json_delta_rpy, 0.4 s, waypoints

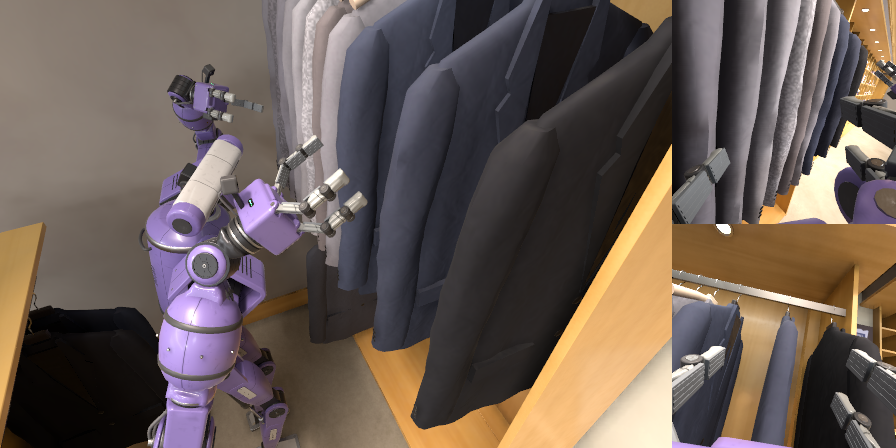R 250 -425 1766, 86 0 50, 0 -100 0, 128. L 224 189 1592, 65 -76 -7, -67 -61 42, 128. Camera 67 -913 2100, 26 70 -66, 93 -38 -4

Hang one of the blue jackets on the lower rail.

{"right": {"position": {"x": 37.4, "y": -4.0, "z": 1.6}, "rotation": {"roll": 0.3, "pitch": 0.4, "yaw": -0.2}, "grip": 0.73}, "left": {"position": {"x": -0.5, "y": 0.1, "z": 0.2}}}
